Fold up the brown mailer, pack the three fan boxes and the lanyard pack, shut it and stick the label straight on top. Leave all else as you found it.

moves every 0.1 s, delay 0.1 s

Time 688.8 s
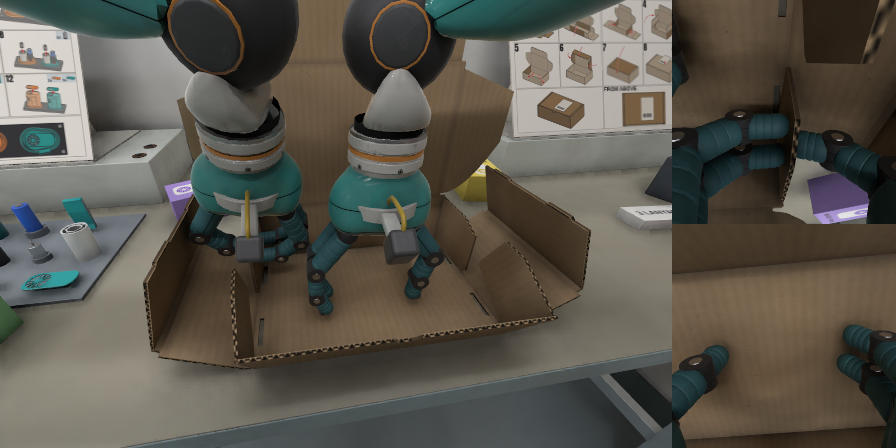C533 R509560306499600501401499488081t500451645i512550646m488547647e575470288 L477554315486594532402491483000t500511628i512495630m488494631e416473288 E500533

Rm500501501
Lt500493498m500507497
R504508500t500505500m500496499
R503490500t500510493i500487491m500488488
R503467500t500512490i500488492m500488489
R500448501t500509489i500488486m500490487
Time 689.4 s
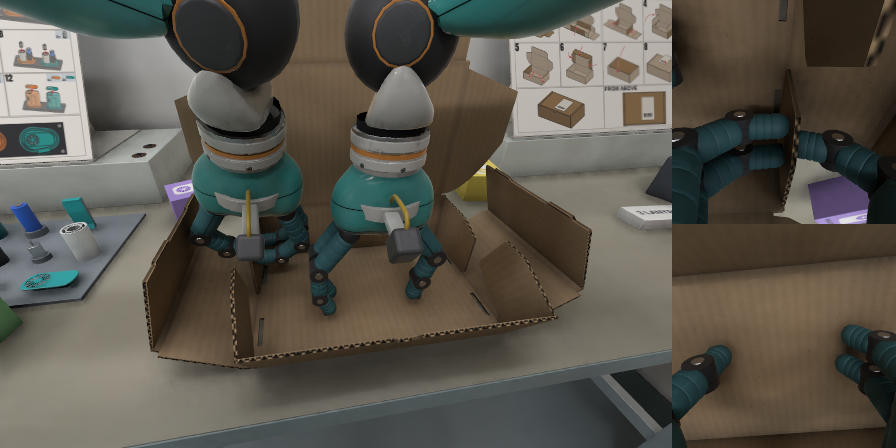C533 R510559305500600500401500489071t500455644i512544645m488542644e576469288 L477554314486594530402491483000t500511628i512495630m488495630e416473288 E500533

R500445500t500504494i500496493m500497493
R502448500499502500500t500501497i500497493m500498495e508467494
R506452502499507502500i500499497
R517466505498516505500t500500498m500500499 Li500508495m500507495
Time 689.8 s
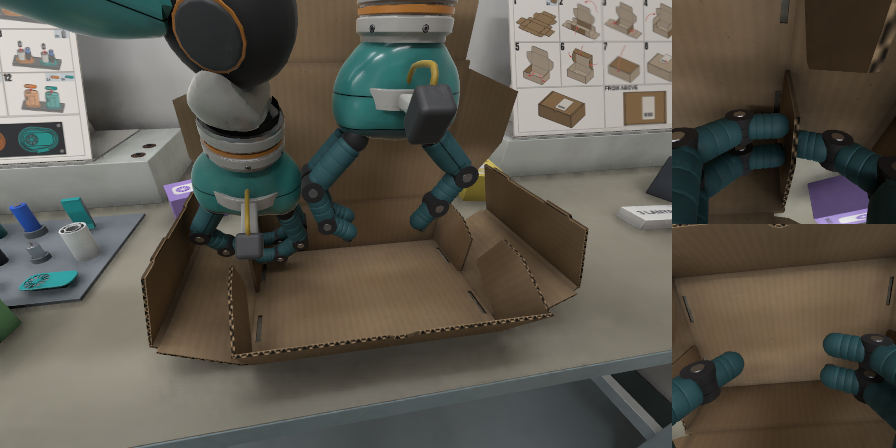C533 R511536305499600501401500490051t500464634i512533633m488532631e580456286 L477554315486594530402491483000t500511628i512495630m488495631e416473287 E500533

R529483507497525508500t500502497
R535496509496530510500t500505498i500497499m500497499
R535502510496532511500t500510500i500492497m500492498
R535504510497532511500t500500499i500500499m500501500e541503476
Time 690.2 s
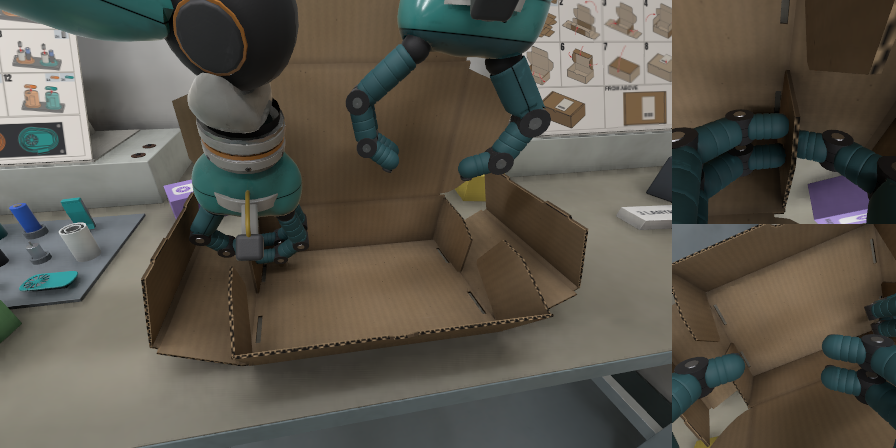C533 R521526308489599500403489523048t500466631i512532631m488532630e595451279 L477555315486594530402491483000t500511628i512495630m488495631e416473287 E500533

R535504509497531511500t500498499i500503501m500503501e538501474
R535505508497531511500
R535505509497531511500i500502501
R535504509497532511500
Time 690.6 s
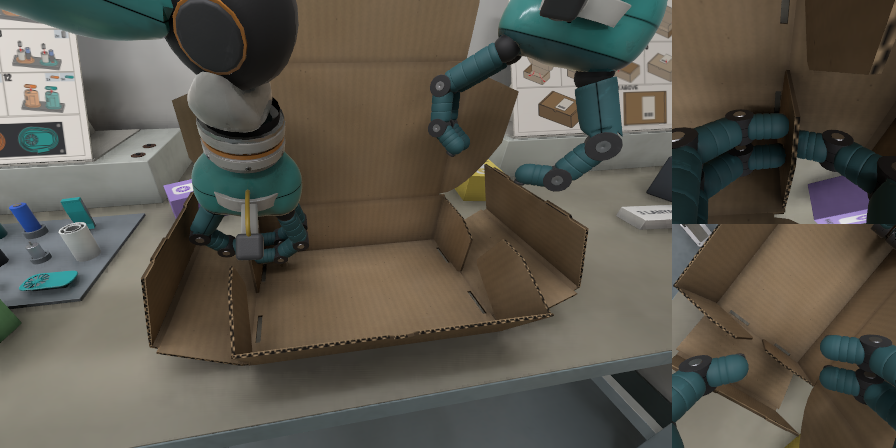C533 R536527312473596505427476565047t500468630i512531631m488532630e611453268 L477555315486594530402491483000t500511628i512495630m488495630e416473287 E500533

R535504509497532510500
R534504508497531510500
R534504508497531511500
R535505509497531511500e517497473
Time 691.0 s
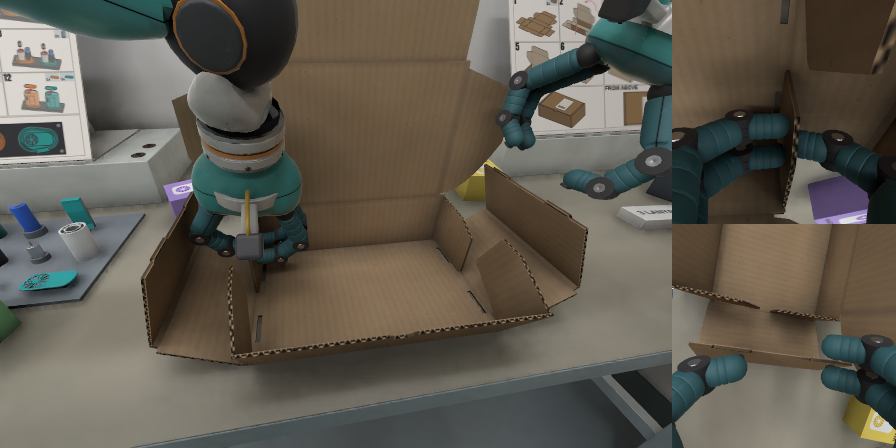C533 R549528315464592515464471589048t500467630i512532631m488532631e623454255 L477555315486594530402491483000t500511628i512495630m488495630e416473287 E500533

R533509508497530510500
R523524506498522507500
R513541503499512504500 Lt500494498m500508495
R505549502
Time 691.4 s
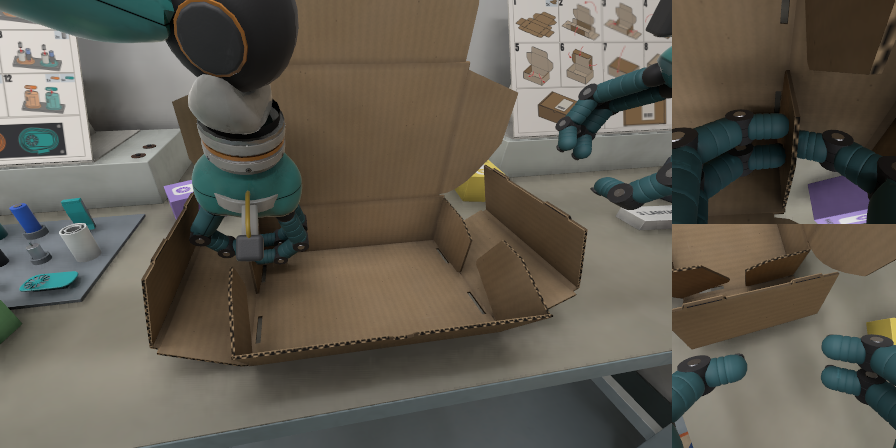C533 R564533318460587529513473596048t500467630i512532631m488532631e629455246 L477555315486594530402491483000t500511628i512495630m488495630e416473287 E500533

R501548502500501500500
R498543501
R496536500e493515512
R497522499
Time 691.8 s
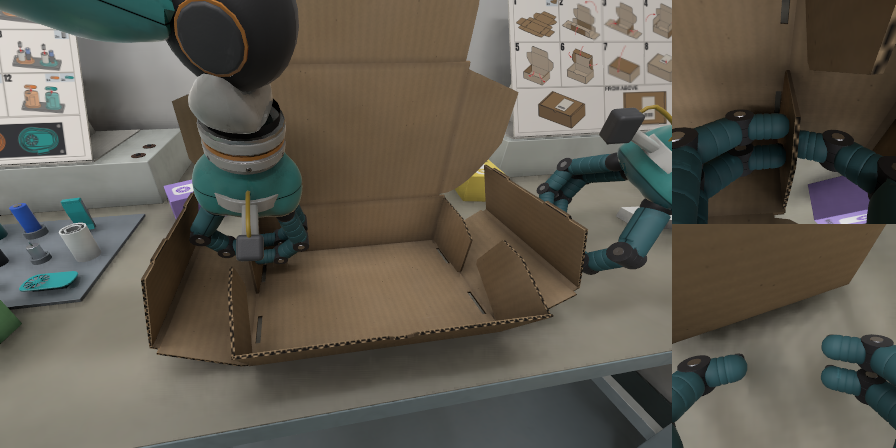C533 R565552319460586531517474595048t500467630i512532631m488532631e627464250 L477555315486594530402491483000t500511628i512495630m488495630e416473287 E500533

hold
hold
hold
R491499501
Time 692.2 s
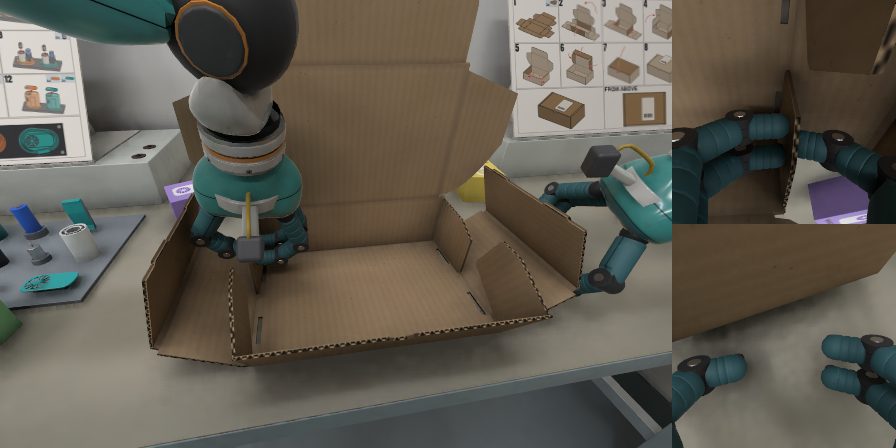C533 R564558318460586531517474595048t500467630i512532631m488532631e626466252 L477555315486594530402491483000t500511628i512495630m488495630e417473287 E500533

R482497500
R479493499504498498500
R482489498509496496500
R483487497512495495500
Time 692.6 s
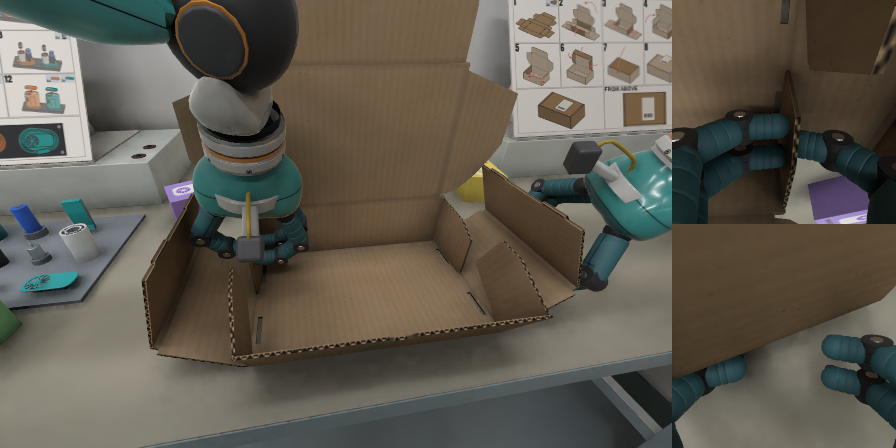C533 R558557318461586532516471595048t500467630i512532631m488532631e625466254 L477555315486594530402491483000t500511628i512495630m488495630e417473287 E500533

R483486497514493494500
R482487497513491493500
R480489497511489491500 Lt500494499i500507496m500509494
R479491497509487489500
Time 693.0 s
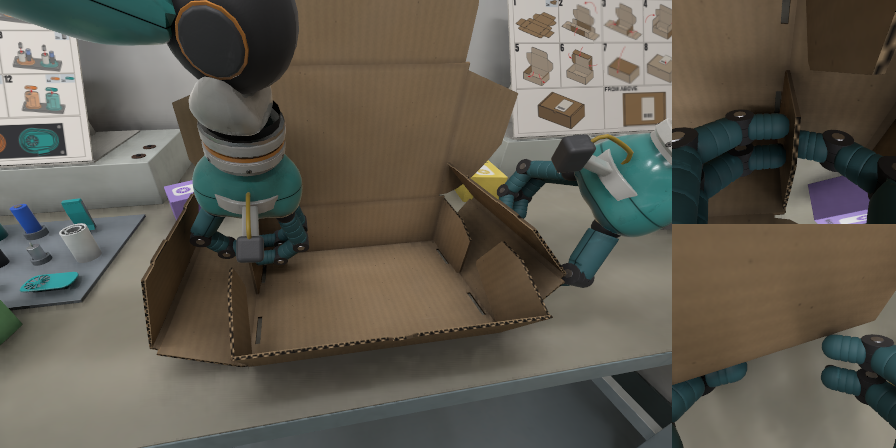C533 R551551317464582544503453588048t500467630i512532631m488532631e625466254 L477555315486594530402490483000t500511628i512495630m488495630e416473287 E500533

R479493497507484489500
R482495496505480490500
R486497496505477492500e492488510
R488499495504475495500i500501500e493484508
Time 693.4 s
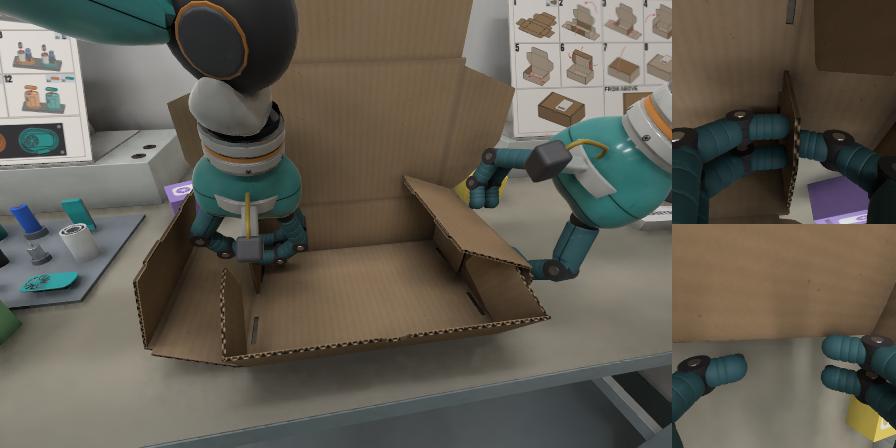C533 R543547316467583545475446580047t500467630i512531630m488532631e622465258 L476555315485594530402490483000t500512629i512495629m488496629e416473287 E500533

R490501496503472496500i500503501e492482508 Lm500505497
R491500497502471496500i500505502e489480509
R494501497502474496500i500503502
R497501498501484498500
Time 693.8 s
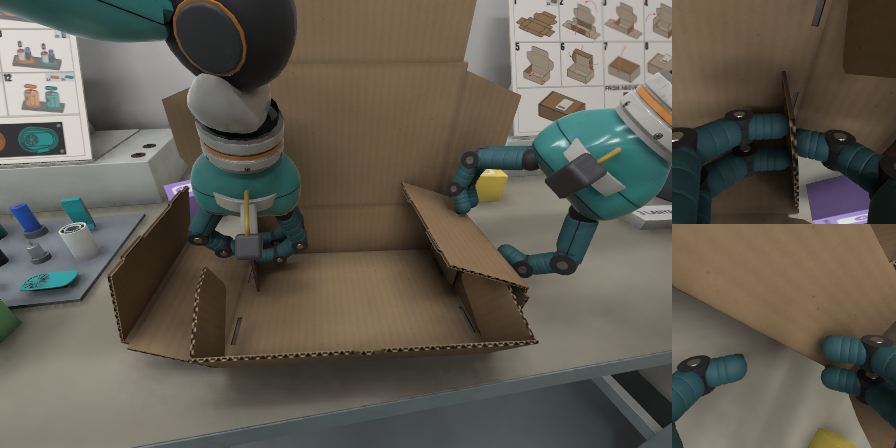C533 R539546314456583534443445560048t500467630i512532630m488532631e618457261 L476555315485594530402490482000t500513630i512495630m488498628e416473287 E500533

R499502499500494499500
hold
hold
R498502493495510497500t500498502i500504507m500504506 L500506499t500489495i500509495m500505497
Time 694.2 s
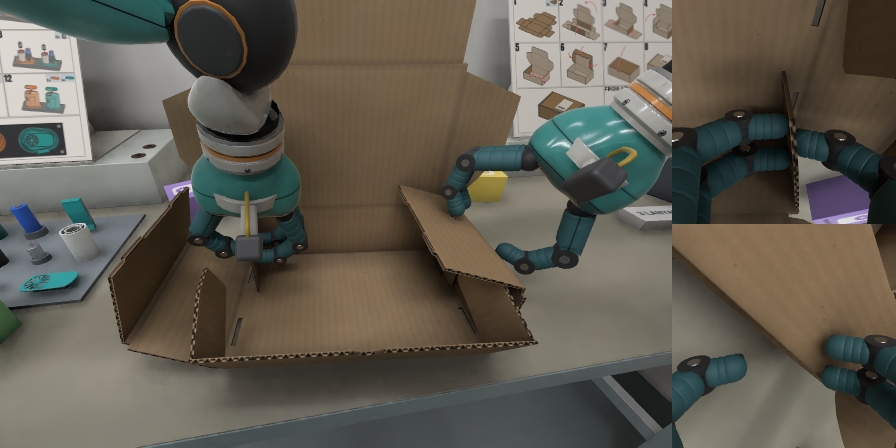C533 R538546313453583529434445550049t500467630i512534630m488532631e617455263 L476555315485594530402490482000t500513630i512495630m488498629e416473287 E500533

R496500486491519495500t500494510i500510518m500509515 L500507499t500484491i500513492m500509494
R496499482491519495500t500481515i500519518m500516514 L500508499t500482490i500515491m500511493
R496501481493514496500t500482512i500519513 L500508499499501500500
R497501483496509496500t500487506i500514505m500511504 Lt500482489
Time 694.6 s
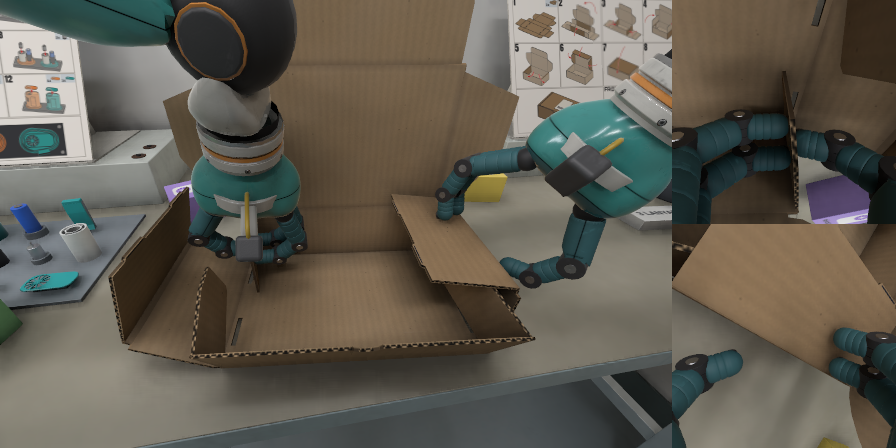C533 R537545309462588530443453567068t500459639i512546645m488543643e616455263 L476555315485594530402490482000t500512629i512495629m488498628e416473287 E500533

R498500483497504497500m500508502 Lt500481487i500514492
R500500483497502498500i500502500m500506501
R501500484497501498500t500499499i500500499
R501500484497502498500t500499500i500499499m500499500e500496500
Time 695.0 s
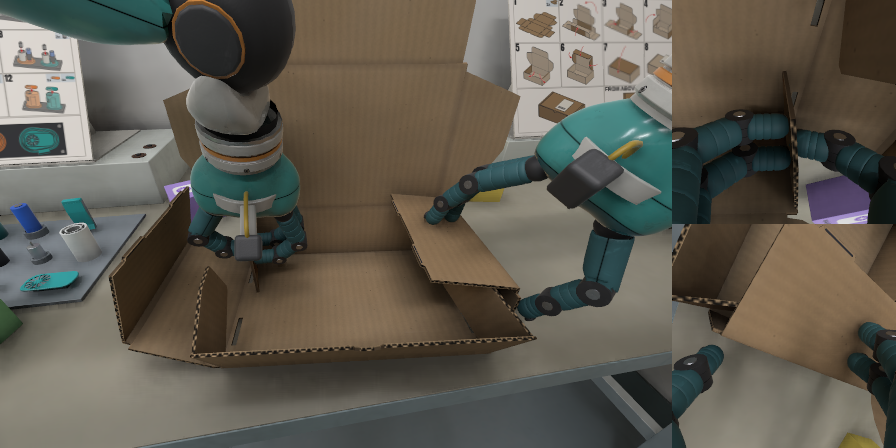C533 R536545302468590529447457573095t500446646i512562649m488555647e617455263 L476555315486594530402491483000t500512629i512495629m488498628e416473287 E500533

R501499484498504499500i500495499m500497500
R501500485499505499500i500492499m500496500
R501500486499505500500i500491499 L501508499
R500501489499508500500i500493499
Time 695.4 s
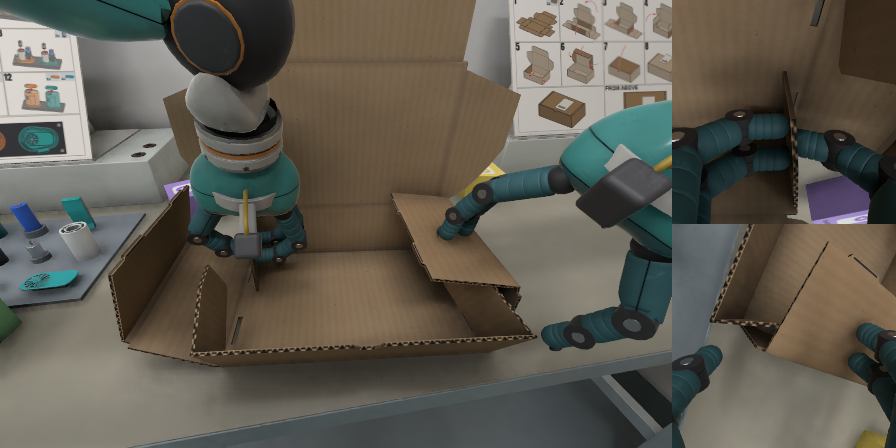C533 R537544294471591528450460577094t500445646i512559648m488555647e617455262 L476555315486594530402491482000t500512629i512495629m488498628e416473287 E500533

R498501491499511500500i500494499
R495502493499515501500
R492502496500519501500i500496499
R490502498500521500500
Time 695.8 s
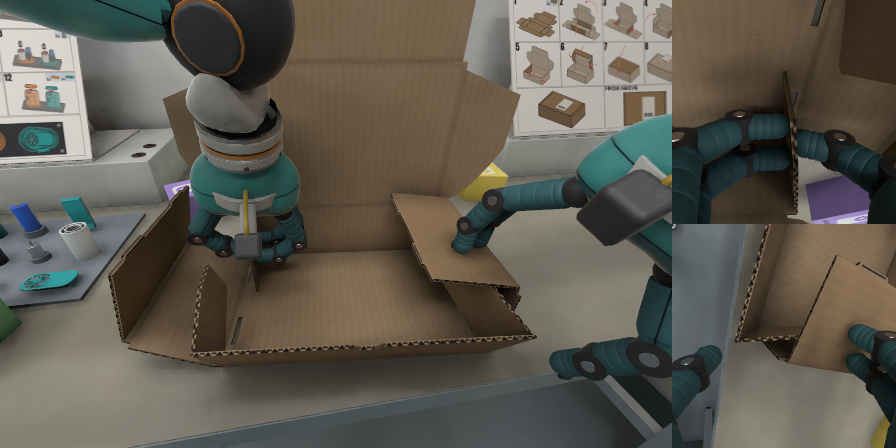C533 R536544290475591532463461584091t500445646i512553646m488554647e617458263 L476555315486594530402491482000t500512629i512495629m488498628e416473287 E500533

R491502500500520500500
R494501501500513500500i500498501e487505512
Ri500499501
Ri500500501
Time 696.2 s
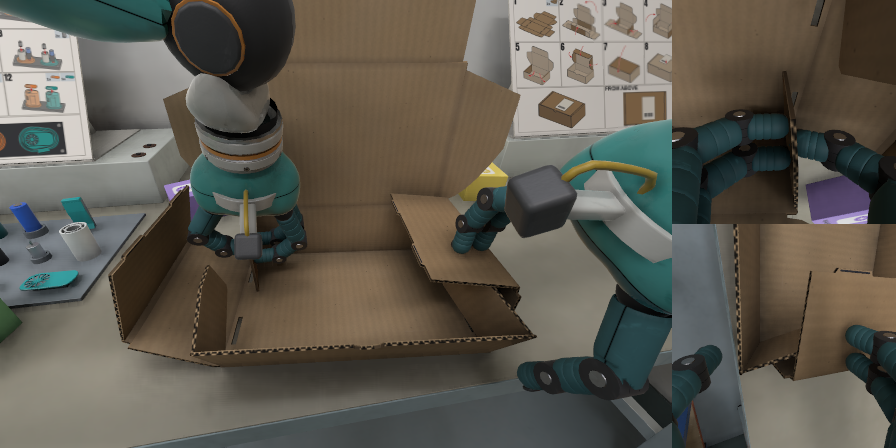C533 R533544289483591538487460591090t500445646i512551646m488554647e612463269 L476555315486594530402491482000t500512629i512495629m488498628e416473287 E500533

hold
R500502502t500504500i500494501m500497500
R499502503500497500500t500512496i500487493m500489498
R498502503502494500500t500512496m500489497
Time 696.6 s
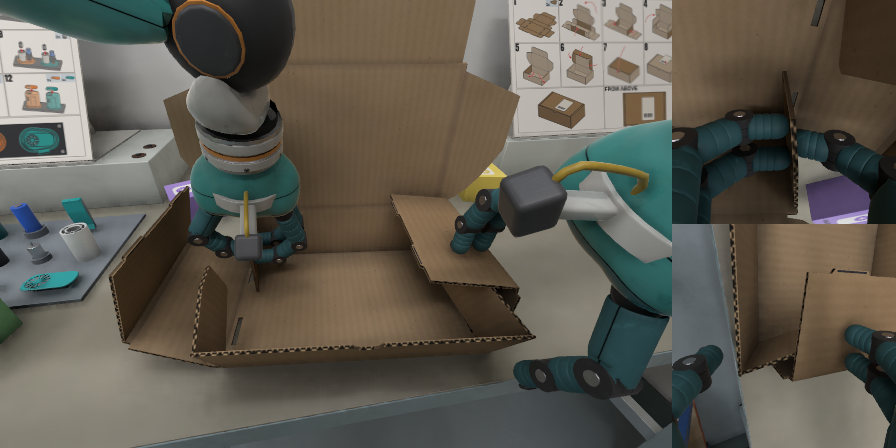C533 R532544289483591538487459591087t500447646i512550646m488552647e611463270 L476555315486594530402491482000t500512629i512495629m488498628e416473287 E500533

R499503503502495500500t500509495i500486488m500488492
R500503503502497501500t500506494i500493493m500485486
R500503504503498501500t500502498i500495493m500492493
R500503505504498501500i500497496m500494493
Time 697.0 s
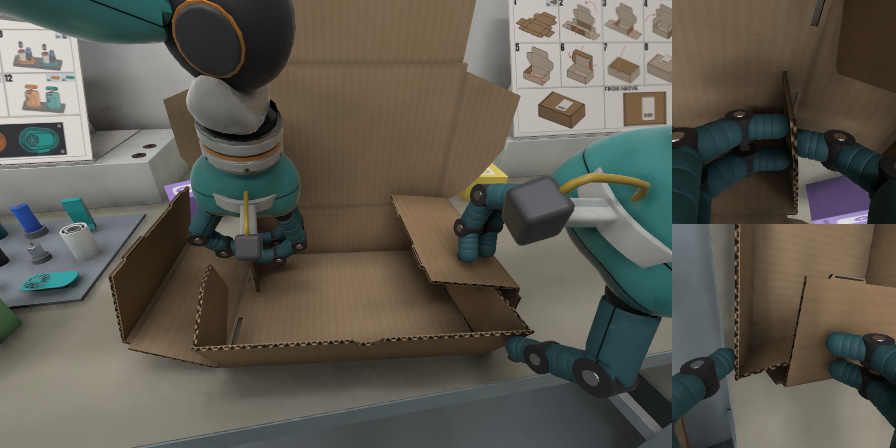C533 R532545290480589541482456588059t500459639i512535635m488536636e612464269 L476555315486594530402491482000t500512629i512495629m488498628e416473287 E500533

R499502506504498501500t500505501i500497500m500498502
R500502505503498501500t500517497i500492500m500491500
R500503505503497501500t500527493i500486498m500485499
R500503505504497501500t500525492i500486496m500484497
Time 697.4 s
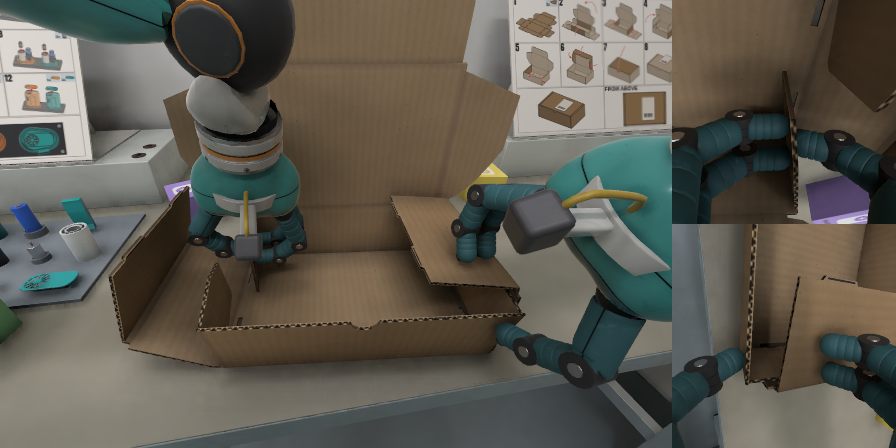C533 R531545292478586545480450585045t500468639i512529633m488532635e613465268 L476555315486594530402491482000t500512629i512495629m488498628e416473287 E500533

R500504505504497501500t500514495i500489493m500486493
R500505506504497502500t500507492i500490495m500485491
R499506507504497502500t500510490i500486497m500481493
R499506509505497502500t500506494i500491501m500488499
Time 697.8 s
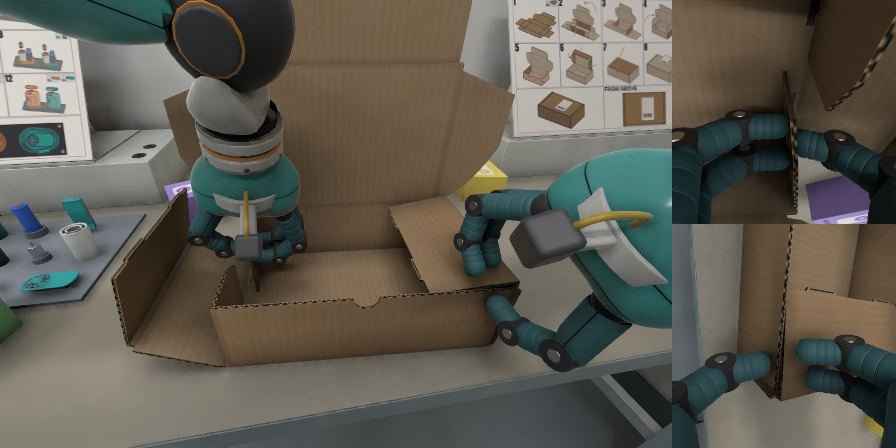C533 R531546294474583549477445580018t500482631i512514626m488520628e615467266 L476555315486594530402491482000t500512629i512495629m488498628e416473287 E500533

R499506508504496502500t500502498i500497503m500494502
R499505506503496501500t500497502
R499505505501497500500i500501501m500501503
Rt500498502m500503503
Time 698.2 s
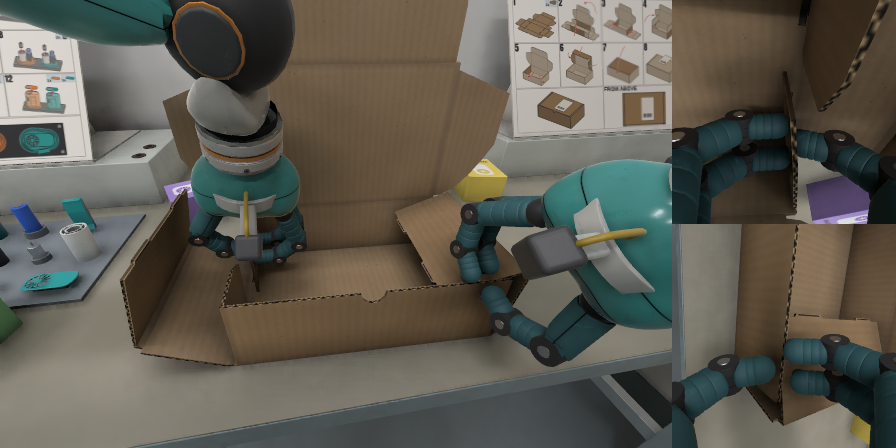C533 R531547296470579553475440576007t500486627i512508628m488511628e616469265 L476555315486594530402491482000t500512629i512495630m488497629e416473287 E500533

Rt500498502i500501500
R500504504i500501501
Ri500502502m500501502
Rm500500501
R500504504499499500500t500498502
R501503502497494499500t500499500i500500499
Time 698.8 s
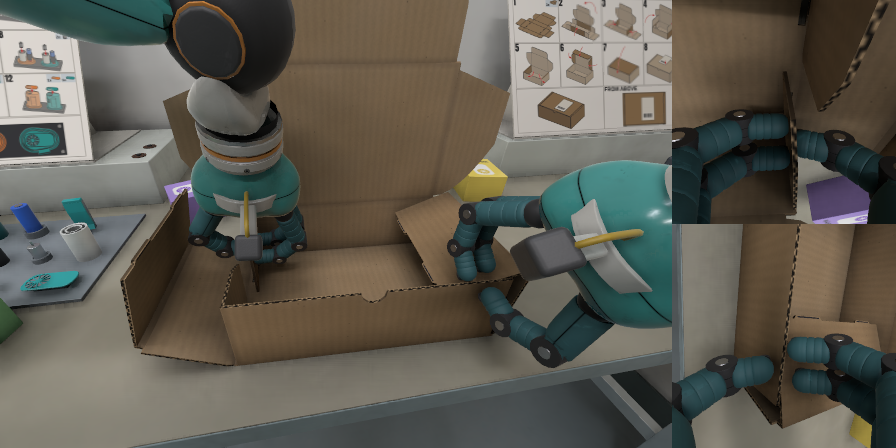C533 R531547296470580552473440576010t500485627i512510630m488513629e616469265 L476555315486594530402491483000t500512629i512495630m488497629e416473287 E500533

R502502501495489498500m500501500
R502502502494491497500t500498500i500501499m500503500
R501502503495496497500t500497500i500503500m500504501
R501503504495498498500t500496500i500505500m500505501e493489506
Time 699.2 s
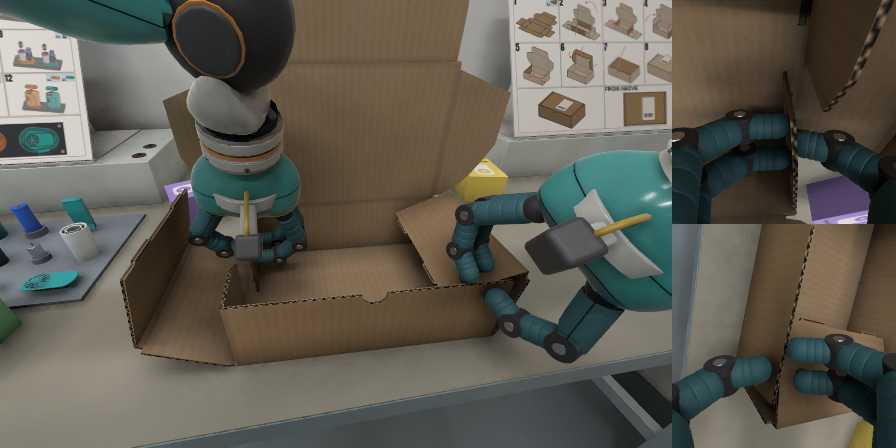C533 R531547295467584543463446576012t500483627i512511629m488514628e617464264 L476555315486594530402491483000t500512629i512495630m488497629e416473287 E500533

R500503504496499498500t500487502i500515501m500514502
R501503504496500498500t500479507i500523507m500526508
R501503504497500498500t500472514i500524513m500534514
R500502503497499499500t500472513i500517511m500519511
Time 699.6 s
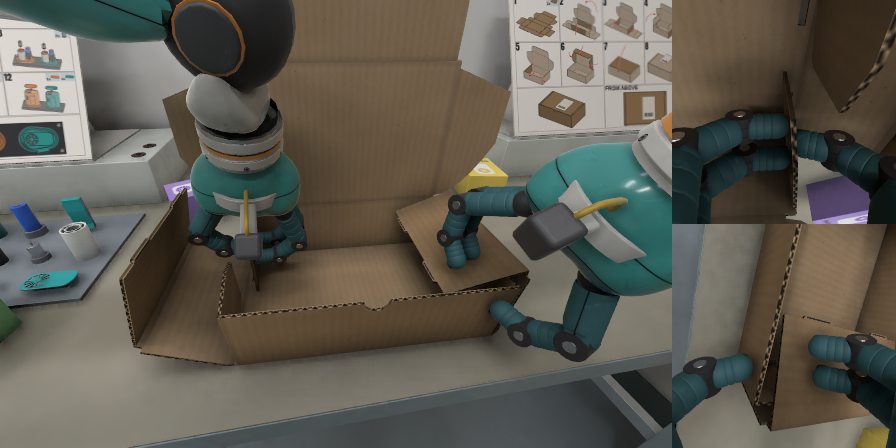C533 R531548296469587539461451578037t500471630i512524631m488526631e614461267 L476555315486594530402491483000t500512629i512495630m488497629e416473287 E500533

R500502503498499499500t500492507m500504506
R500502503498500499500t500505502m500495502
R500502503498500499500t500509500
R501502502498499499500t500507498m500496500
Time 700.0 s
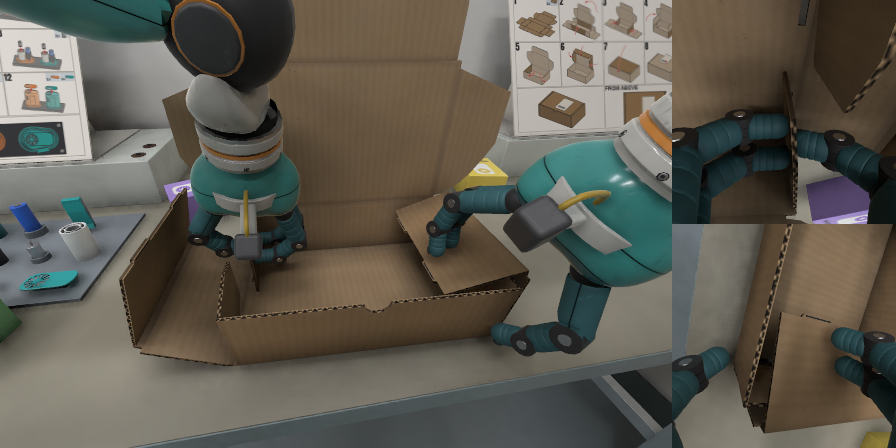C533 R531549297470588536459454579073t500452643i512541642m488544643e613459268 L476555315486594530402491482000t500512629i512495630m488497629e416473287 E500533

R501503501498498499500t500503499m500496500
R503503499492495494500
R504501497485491489500m500496500
R506501498484484488500m500493500
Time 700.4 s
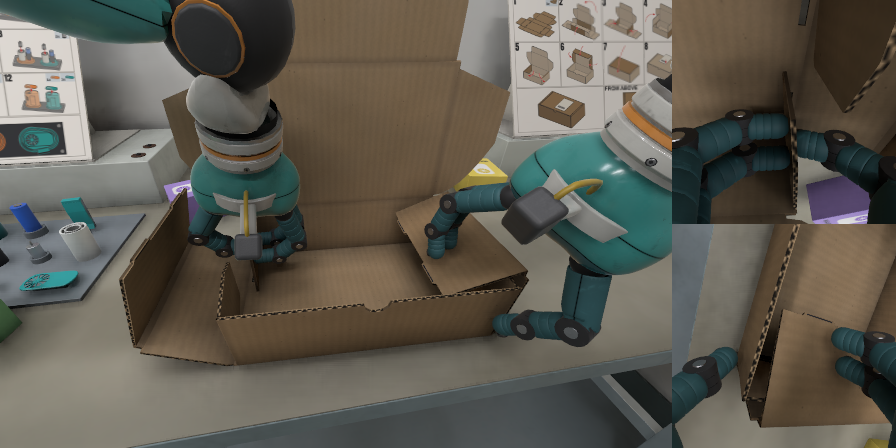C533 R532549297472591530454459579068t500458642i512541642m488545642e611456269 L476555315486594530402491482000t500512629i512495630m488497629e416473287 E500533

R508502498486477488500
R510503501489473488500m500490500
R509504504492471488500m500489500
R507505509494473490500m500488500
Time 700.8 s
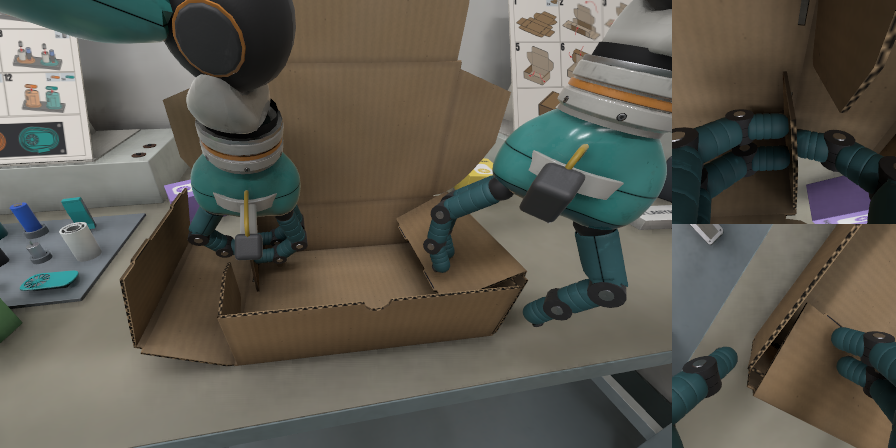C533 R535548297483598506427483566068t500458642i512541642m488546642e602447274 L476555315486594530402491483000t500512629i512495630m488497629e416473287 E500533

R505504514496477491500
R504505520498482492500m500491501e481504511
R503506526499486494500e481505511
R502505524499488495500 L500508499
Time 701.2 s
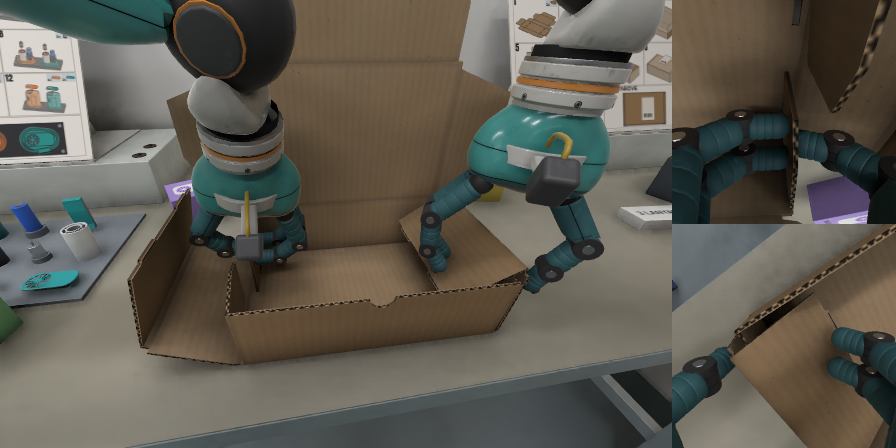C533 R536548303494600498406495534065t500458642i512541642m488539642e596448278 L477555315486594530402491483000t500512629i512496630m488497629e416473287 E500533

R501506517499490496500m500496501
R501505510499494497500m500498502
Rm500500502
Rm500501502
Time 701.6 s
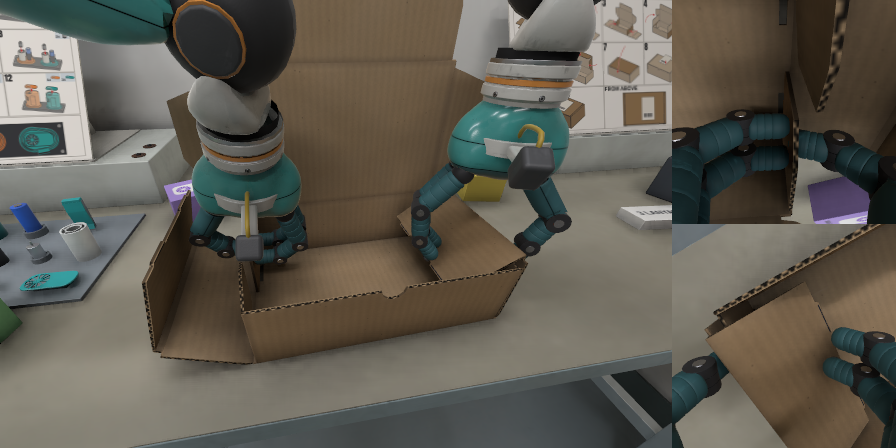C533 R536549309498600497402499522063t500458642i512541642m488536642e591449280 L477555315486594530402491483000t500512629i512496630m488497629e416473287 E500533

R503504501m500502501
R503504501500499499500m500502501
R504504504501489500500m500503501
R505504507501478500500m500503501
R505503508502473500500
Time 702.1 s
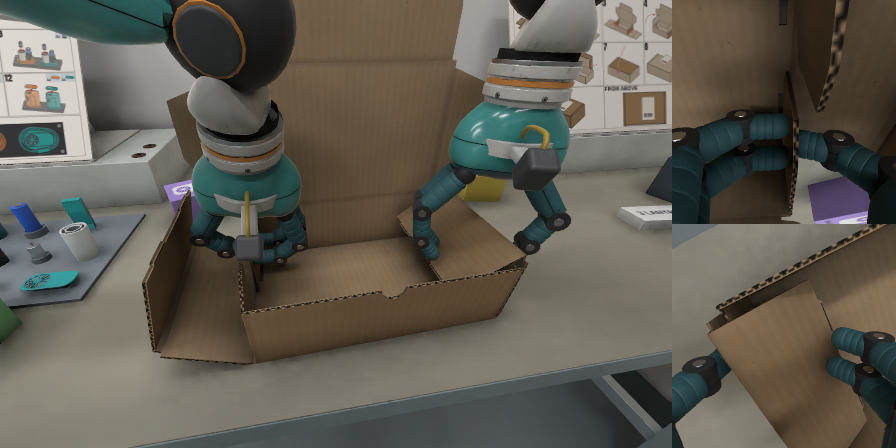C533 R536549310498600498401498515065t500458642i512541642m488539643e592450280 L477555315486595530402491483000t500512629i512496630m488497629e416473287 E500533

R504502507502474501500m500502500e503502499
R502502504501484501500
R501501502500494500500
hold
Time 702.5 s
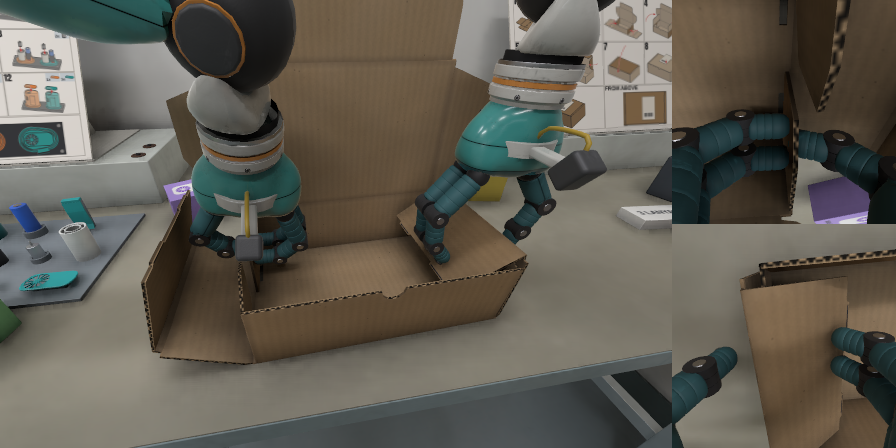C533 R538550312496600500402496482066t500458642i512541642m488542643e593451280 L477555315486595530402491483000t500512629i512496630m488497629e416473287 E500533

hold
R500502500t500503497i500496494m500496494
R499502499t500505493i500500499m500495493
R498504498i500501501m500500501
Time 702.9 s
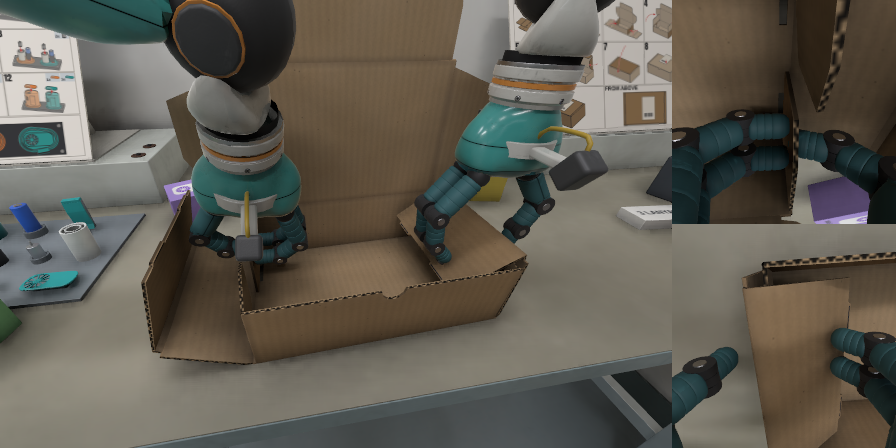C533 R538550312496600500402496481062t500460640i512539640m488540641e593451280 L477555315486594530402491483000t500512629i512496630m488497629e416473287 E500533

R496506499501500500500t500503495i500502503m500503504
R496507500
R497506500501500501500m500500501
R498505500502500504500t500501498
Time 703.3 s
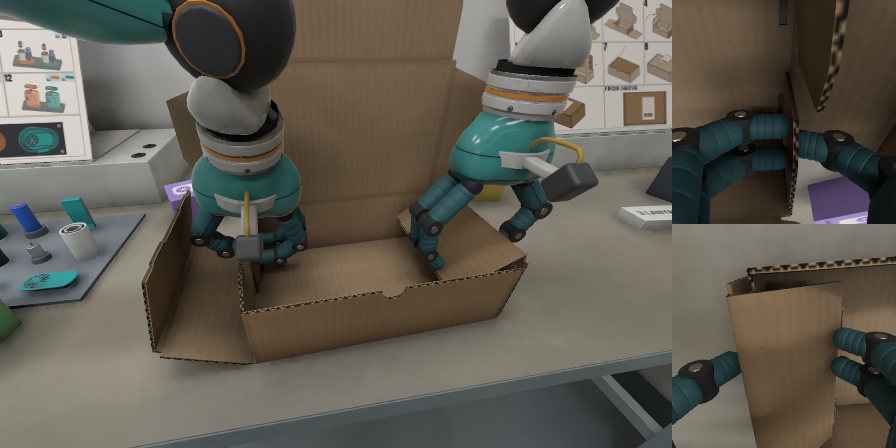C533 R536551312496600501402496481060t500464634i512541642m488542643e593452280 L477555315486594530402491483000t500512629i512496630m488497629e416473287 E500533

R499503500503500506500t500502497
R500503500504500505500
R501504501504500502500
R501504501503500500500
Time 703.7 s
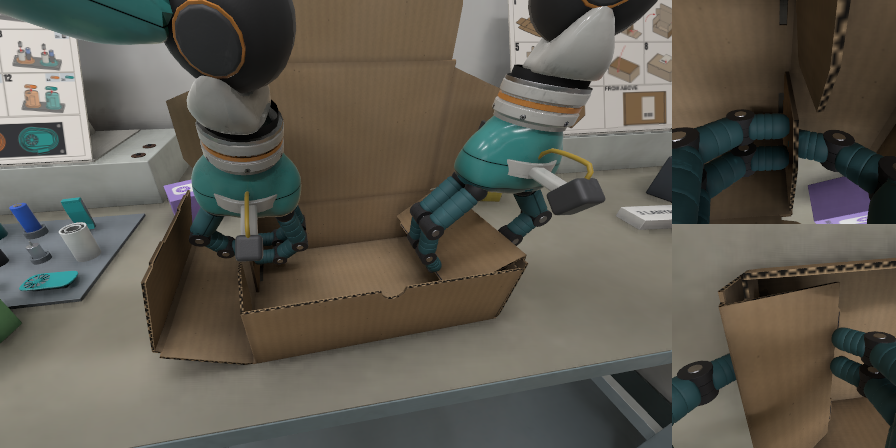C533 R536552312490599505402491481058t500466631i512541642m488541643e596453279 L477555315486594530402491483000t500512629i512496630m488497629e416473287 E500533

R501504501503500499500
R502505501503500499500t500500501i500499500 Lt500482489m500513492
R502506501503500499500t500500506i500495500m500495500
hold
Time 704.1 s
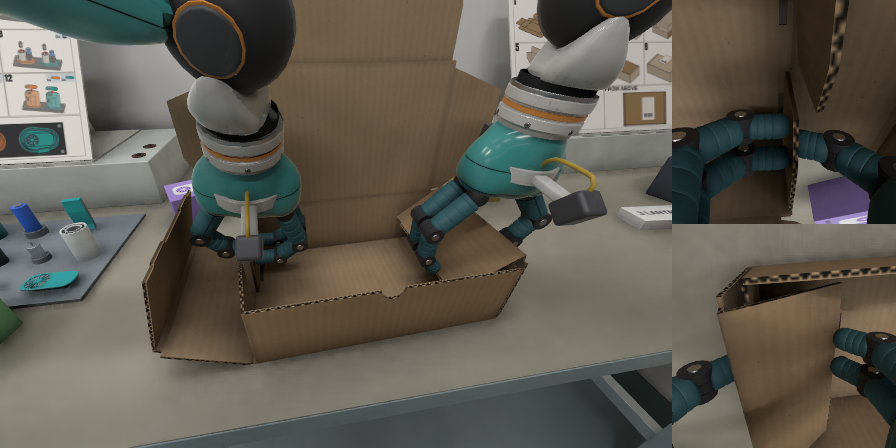C533 R536553312489599510402491480058t500466631i512542641m488541642e597452278 L477555315486594530402491483000t500512629i512496630m488497629e416473287 E500533

R503505501t500500504
hold
hold
R506497503494501494500
R507491503488501491500
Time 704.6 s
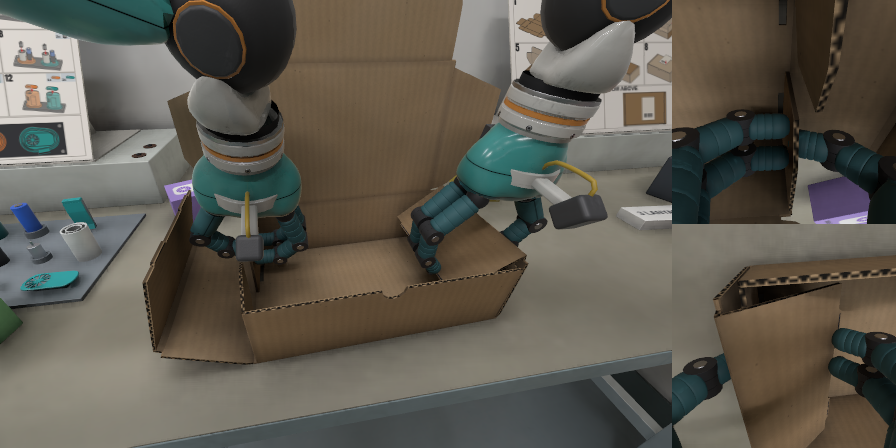C533 R535553312488599511403491480057t500466637i512540641m488540642e597452278 L477555315486594530402491483000t500512629i512496630m488497629e416473287 E500533

R504494502
R500500500t500501500i500494499
R498504500t500502500m500495499
R498506500501500500500i500495500m500495499
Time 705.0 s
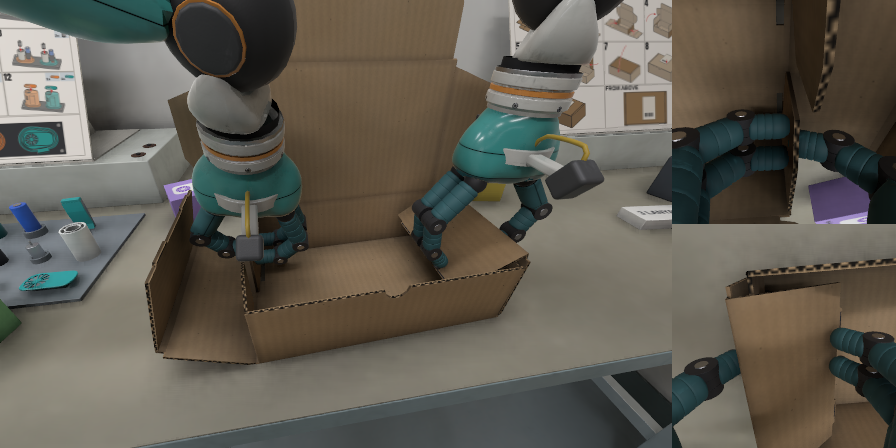C533 R537551312496600501402496481057t500466637i512539642m488540643e593452280 L477555315486595530402491483000t500512629i512496630m488497629e416473287 E500533

R498505500502500503500t500499500i500498500m500498499e503500499
R499504500503500506500t500499500e509500496
R500505500503499505500i500501501e507501496
R501505500503500501500e503501498
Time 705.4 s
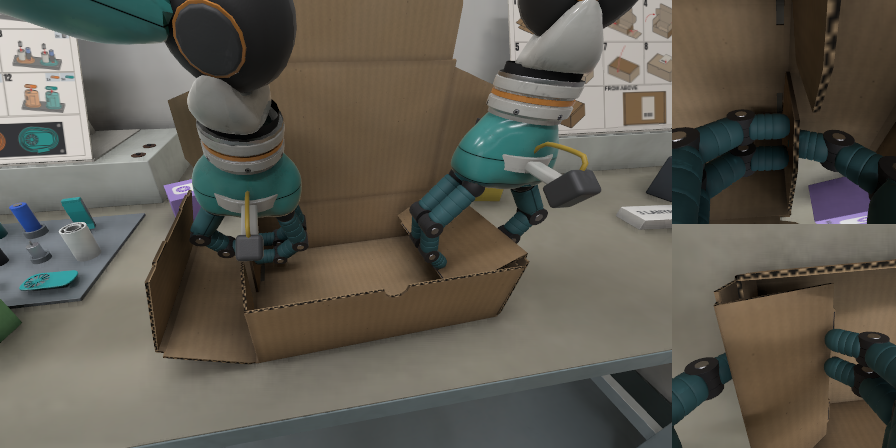C533 R536552312492600503402493481053t500466637i512536640m488537642e595452279 L477555315486595530402491483000t500512629i512496630m488497629e416473287 E500533

R501506501503500499500i500500501e500501500
R501507501503500499500e499501501
R502508501504500499500
R502508501
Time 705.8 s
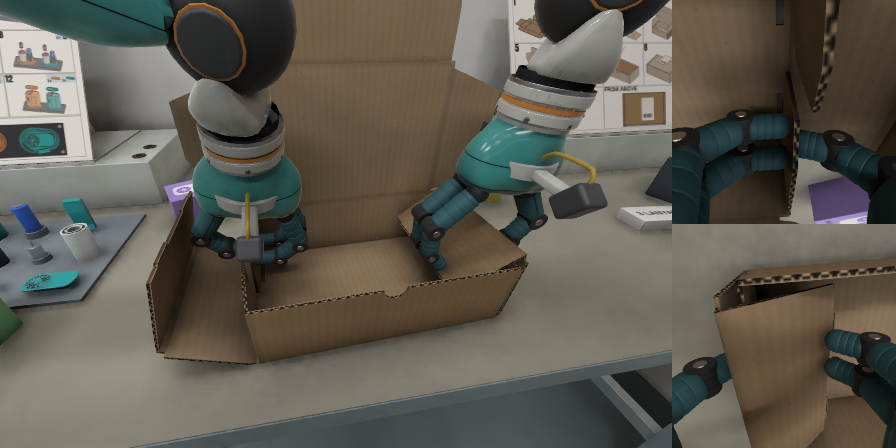C533 R536552312489599507402490480053t500466637i512536639m488537642e596452278 L477555315486594530402491483000t500511629i512496630m488496629e416474287 E500533

R503508501502500498500i500501502
hold
hold
hold
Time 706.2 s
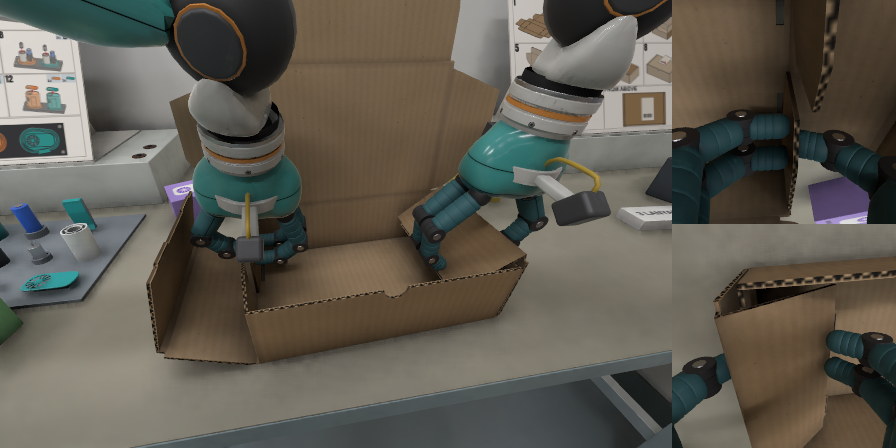C533 R536552312488599511403490479054t500466637i512536638m488537642e597451278 L477555315486594530402491483000t500512629i512496630m488496629e416474287 E500533

R501503502495500498500
R500497503490500499500t500498501i500501502m500501499
R499492503490500505500t500495503i500502502m500502499
R498487502492499512500t500494503i500503501m500502499
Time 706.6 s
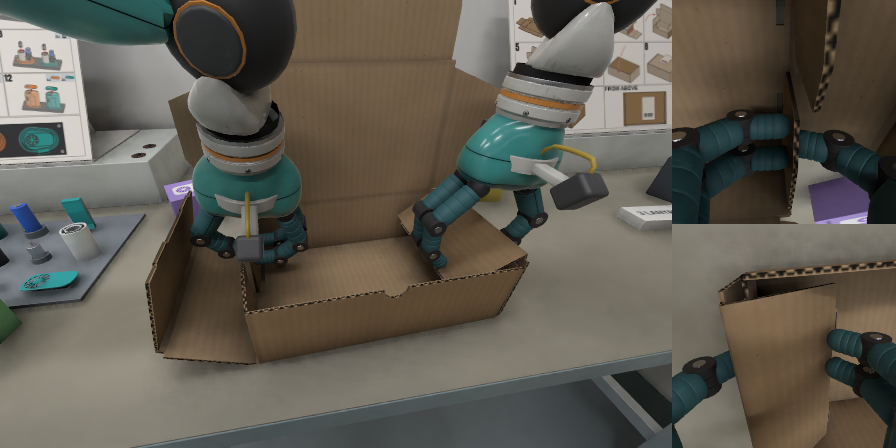C533 R536551312487599501403488480055t500465637i512537640m488537641e596452278 L477555315486595530402491483000t500512629i512496630m488497629e416473287 E500533

R499487501493499519500i500502500
R498489501495500521500m500501500
R498494501497500514500
R498498501499500506500
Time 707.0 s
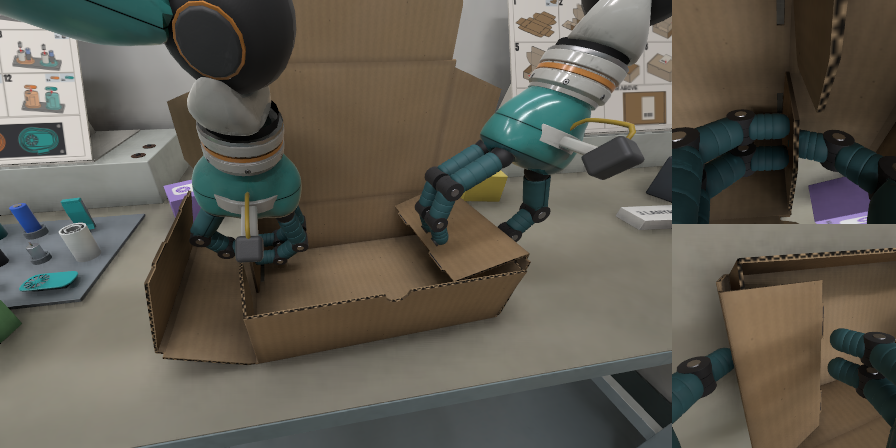C533 R535546312462592493409462482065t500457640i512539641m488539641e606458273 L477555315486594530402491483000t500512629i512496630m488497629e416473287 E500533

Rt500503499
hold
Ri500496494m500496494
R499502501i500495493m500495493
R499503501t500503500i500495493m500496493 L498506499
